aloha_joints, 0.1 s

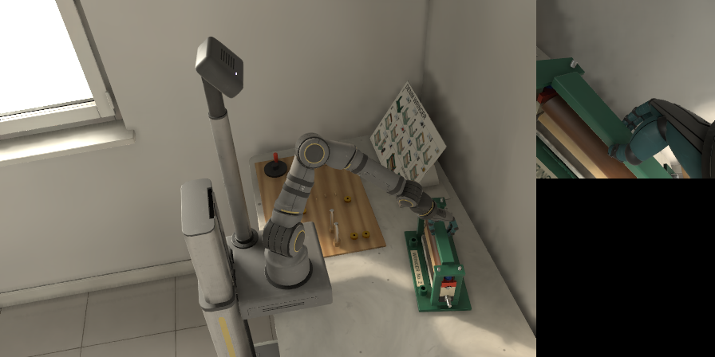R joints -53 33 -58 111 -124 -20 148, 544 21 929, 0 -1 -100, 99 -15 0, 30, tips 13 18 104, 17 60 105, 4 60 106. Torso joints 541. Base. Camera 13 -1085 2283, 2 74 -67, 98 -13 -12
[-0.918, 0.574, -1.006, 1.939, -2.156, -0.346, 2.582, 0.37, 0.013, 0.018, 0.104, 0.017, 0.060, 0.105, 0.004, 0.060, 0.106, 0.541, 0.000, 0.000, 0.000]

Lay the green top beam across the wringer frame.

[-0.920, 0.573, -1.009, 1.939, -2.157, -0.347, 2.582, 0.22, 0.013, 0.017, 0.104, 0.017, 0.060, 0.105, 0.004, 0.060, 0.106, 0.541, 0.000, 0.000, 0.000]
